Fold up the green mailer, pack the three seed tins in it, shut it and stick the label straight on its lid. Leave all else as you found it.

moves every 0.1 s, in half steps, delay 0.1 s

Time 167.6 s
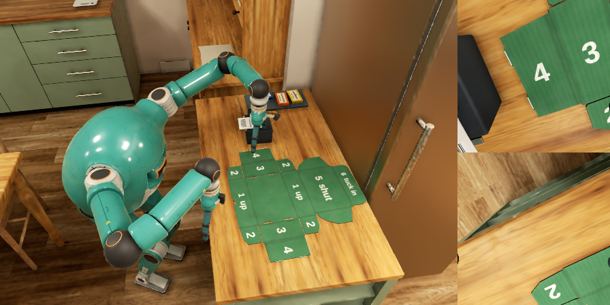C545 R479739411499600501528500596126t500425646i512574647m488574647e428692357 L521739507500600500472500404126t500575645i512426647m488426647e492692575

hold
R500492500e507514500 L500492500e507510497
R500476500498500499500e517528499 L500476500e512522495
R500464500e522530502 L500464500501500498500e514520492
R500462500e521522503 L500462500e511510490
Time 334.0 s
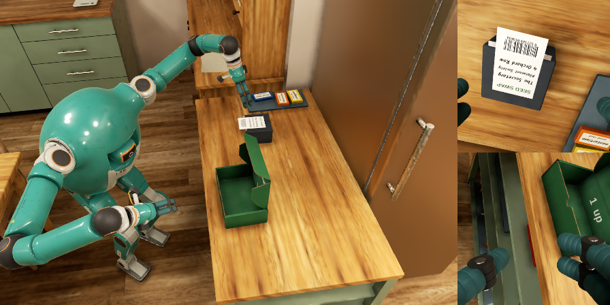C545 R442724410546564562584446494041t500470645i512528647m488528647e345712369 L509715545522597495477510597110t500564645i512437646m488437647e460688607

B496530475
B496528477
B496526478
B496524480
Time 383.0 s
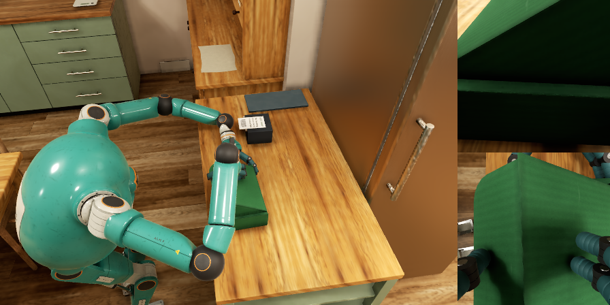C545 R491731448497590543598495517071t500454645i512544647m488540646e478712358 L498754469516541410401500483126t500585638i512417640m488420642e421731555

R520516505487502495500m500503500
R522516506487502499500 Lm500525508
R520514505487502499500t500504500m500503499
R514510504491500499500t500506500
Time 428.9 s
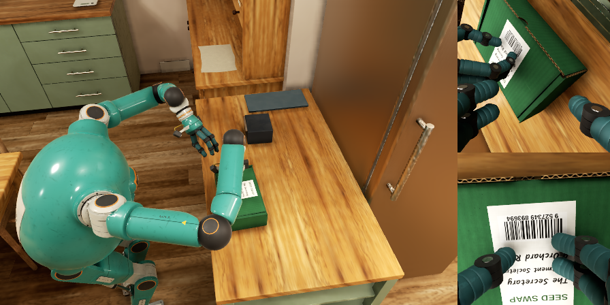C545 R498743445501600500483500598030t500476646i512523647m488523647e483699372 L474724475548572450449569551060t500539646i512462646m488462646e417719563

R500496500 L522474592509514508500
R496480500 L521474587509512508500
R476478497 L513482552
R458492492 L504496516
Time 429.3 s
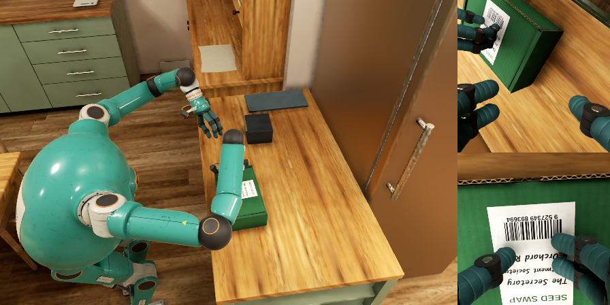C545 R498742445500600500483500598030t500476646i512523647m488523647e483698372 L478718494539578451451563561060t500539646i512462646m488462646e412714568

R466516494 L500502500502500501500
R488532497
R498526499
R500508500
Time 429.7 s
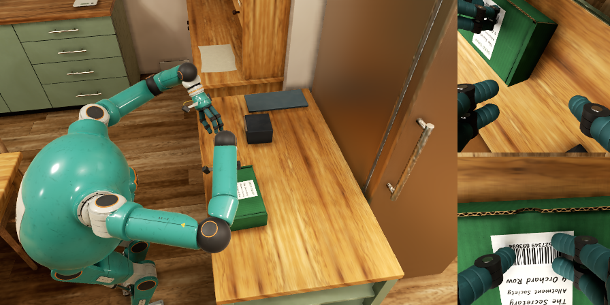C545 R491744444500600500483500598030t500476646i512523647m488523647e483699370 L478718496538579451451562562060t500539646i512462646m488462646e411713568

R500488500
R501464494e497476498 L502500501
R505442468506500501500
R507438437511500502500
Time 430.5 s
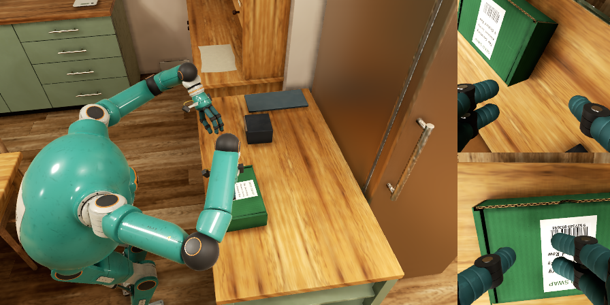C545 R493728428499599510483490598030t500476646i512523647m488523647e474692353 L479718496538579451451562562060t500539646i512462646m488462646e411713568

R503472402512500503500
R503474402512500503500
R503474404512498503500
R504474411512500503500
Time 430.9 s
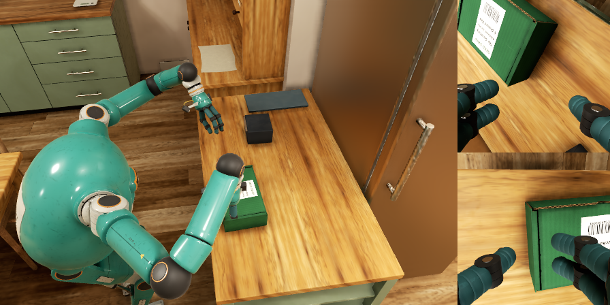C545 R494721407497598520483480596030t500476646i512523647m488523647e458688335 L479718496538579451451562562060t500539646i512462646m488462646e411713568

R502486445
R500496481502500501500
hold
hold
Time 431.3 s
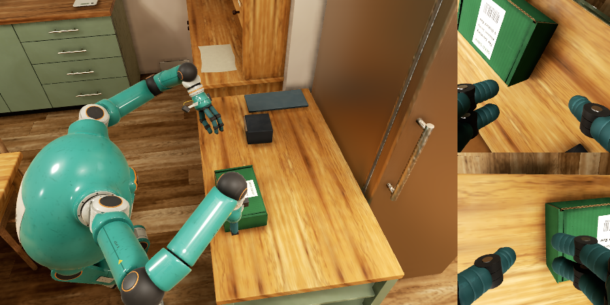C545 R495718395496596526483474595030t500476646i512523647m488523647e447684328 L478718496538579451451562562060t500539646i512462646m488462646e411713568

hold
hold
L498500499
hold
hold
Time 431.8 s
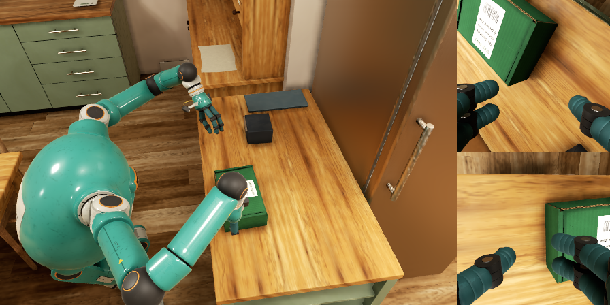C545 R495718395496597526483474595030t500476646i512523647m488523647e447684328 L478718496538579451451561562060t500539646i512462646m488462646e411713568

hold
L500500500
hold
hold
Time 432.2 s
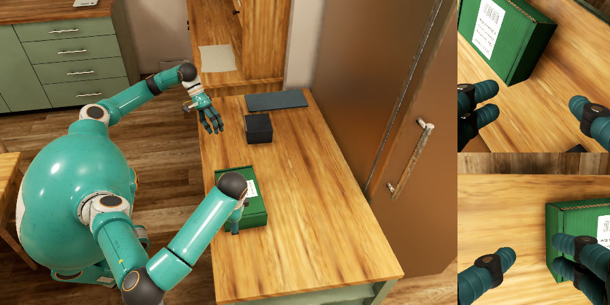C545 R495718395496597526483474595030t500476646i512523647m488523647e447684328 L478718496538579451451561562060t500539646i512462646m488462646e411713568

hold
hold
hold
hold
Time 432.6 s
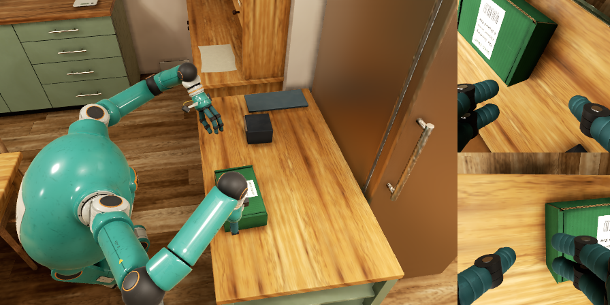C545 R495718395496597526483474595030t500476646i512523647m488523647e447684328 L478718496538579451451561562060t500539646i512462646m488462646e411713568

done
